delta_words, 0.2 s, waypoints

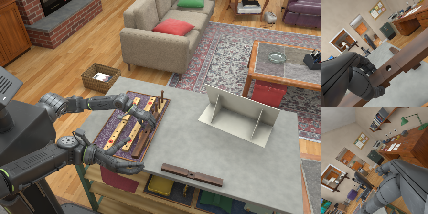R -86 628 476, 89 1 46, 46 15 -88, 81, tips 13 -10 103, 18 89 104, 3 90 105, -11 90 102, -24 88 86. L -71 1008 923, 34 93 -17, -87 37 31, 31, tips 13 -18 104, 17 -61 105, 3 -61 105, -11 -61 102, -24 -58 92. Base. Camera 1165, -1 68 73, 100 1 0

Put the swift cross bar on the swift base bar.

R right 0 tipaway 0 L right 49 down 9 near 47 tipright 1 close 15t500476492i500512497m500507498r500503499l500500500 B500500500
